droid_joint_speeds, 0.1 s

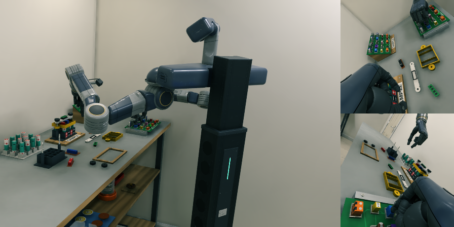R joints 12 69 -73 47 123 -77 -81, 517 57 51, -17 35 -92, -23 90 38, 0, tips 21 44 80, 17 48 124, 6 44 75, -10 40 66, -22 38 60. L joints 92 79 -67 95 101 -84 -33, 405 410 168, 0 0 -100, -82 58 0, 11, tips 15 -28 124, 15 -65 125, 6 -43 74, -10 -40 66, -21 -39 59. Torso joints 517. Base. Camera -1182 1041 650, 79 -56 -26, -56 -82 9

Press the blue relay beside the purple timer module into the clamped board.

[0.04, 0.10, -0.24, -0.02, 0.25, 0.05, -0.07, 1.00, 0.000, 0.000, 0.000, -0.010, 0.011, 0.010, 0.000, 0.000, 0.000, 0.000, 0.000, 0.000, 0.000, 0.000, 0.000, -0.01, 0.02, 0.01, -0.01, 0.01, -0.01, 0.01, 0.90, 0.000, 0.000, 0.000, 0.000, 0.000, 0.000, 0.000, 0.000, 0.000, 0.000, 0.000, 0.000, 0.000, 0.000, 0.000, -0.007, 0.000, 0.000, 0.00]
